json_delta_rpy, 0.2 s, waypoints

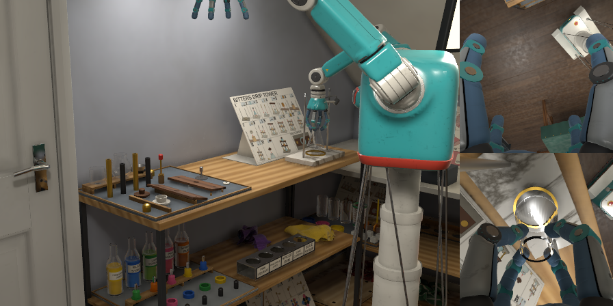R 376 -636 996, 1 1 -100, 14 99 1, 31, tips 0 -21 123, 21 0 123, 0 23 123, -22 0 123. L 503 239 1465, 0 0 -100, 0 -100 0, 126, tips 0 73 123, 73 0 123, 0 -73 123, -73 0 123. Base. Camera -40 1836 1493, 30 -92 -24, -95 -31 0

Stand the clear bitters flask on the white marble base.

{"right": {"position": {"x": 0.0, "y": -0.6, "z": -9.0}, "rotation": {"roll": 0.1, "pitch": 0.1, "yaw": 0.3}, "grip": 0.13, "thumb": {"thumb_x": 0.0, "thumb_y": 12.9, "thumb_z": -6.0}, "index": {"index_x": -13.0, "index_y": 2.0, "index_z": -5.0}, "middle": {"middle_x": 0.0, "middle_y": -16.4, "middle_z": -7.4}, "ring": {"ring_x": 15.0, "ring_y": 2.0, "ring_z": -6.4}}, "left": {"position": {"x": -0.8, "y": 0.2, "z": 0.4}, "rotation": {"roll": 0.0, "pitch": -0.1, "yaw": 0.0}}, "base": {"forward": 0.3, "left": 0.0, "turn_left": 0.0}}
